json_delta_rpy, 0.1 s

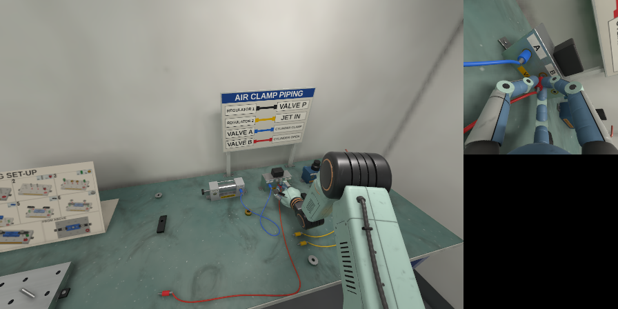R 637 -205 899, 96 -6 -28, 9 -88 46, 7, tips 0 -13 147, 8 5 145, -9 8 147. Base. Head -13 33. Camera 60 190 1528, 81 -19 -55, -23 -97 0

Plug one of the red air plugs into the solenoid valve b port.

{"arm": {"position": {"x": 1.5, "y": 0.7, "z": 0.0}, "grip": 0.06}}
